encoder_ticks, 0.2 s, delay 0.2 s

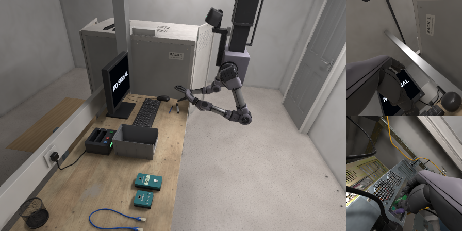R joints -2 11 74 82 39 19, 509 -440 746, 99 -5 -11, -4 -100 7, 6, tips 16 37 124, 21 57 125, 5 59 125, -12 43 56, -28 40 51. L joints -35 6 139 144 -11 -145, 384 131 1019, 96 -12 -25, -23 18 -96, 96, tips 15 12 123, 26 -105 124, 5 -106 125, -16 -106 122, -40 -102 103. Torso joints 442. Base. Camera 241 1543 1788, 10 -82 -57, -99 -16 6
2026,2168,2887,2978,2494,2267,6,16,37,124,21,57,125,5,59,125,-12,43,56,-28,40,51,1648,2120,3632,3682,1919,398,96,15,12,123,26,-105,124,5,-106,125,-16,-106,122,-40,-102,103,442,0,0,2048

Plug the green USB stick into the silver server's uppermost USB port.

2033,2165,2881,2967,2490,2277,0,19,68,110,20,44,119,5,42,118,-12,42,56,-27,40,51,1654,2122,3631,3681,1922,401,96,15,12,123,26,-105,124,5,-106,125,-16,-106,122,-40,-102,103,442,0,0,2048
